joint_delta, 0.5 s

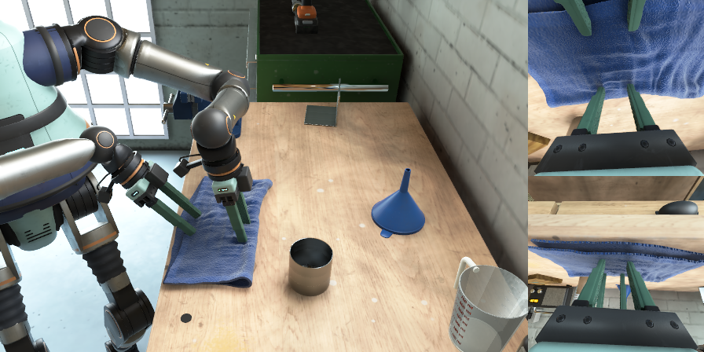R joints 81 -9 -98 91 -137 61 -113, 399 231 31, 45 50 -74, -73 68 1, 40. L joints 56 50 -53 103 58 -105 88, 469 306 22, 14 17 -98, -73 68 1, 40. Torso joints 336. Camera 1048 -87 652, -64 49 -58, 60 80 0

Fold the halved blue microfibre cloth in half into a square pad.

R496501495498495495501500 L499501495498499506501500
